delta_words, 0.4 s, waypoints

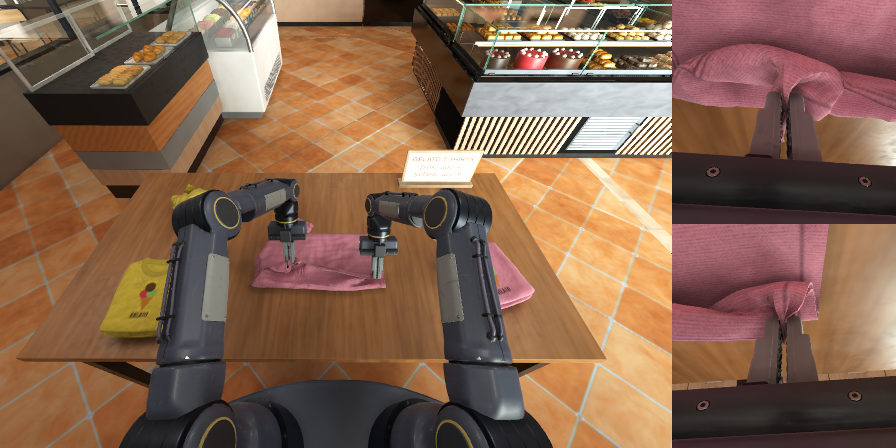R 128 749 445, 0 85 -52, 100 0 0, 4. L -147 726 489, 1 89 -46, 100 0 0, 4. Base. Head 0 49. Camera 1593, 0 75 66, 100 0 0

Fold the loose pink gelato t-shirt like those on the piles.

R up 15 near 7 tipnear 4 close 1 L up 38 near 30 tipnear 2 open 2 B500500500 E501500
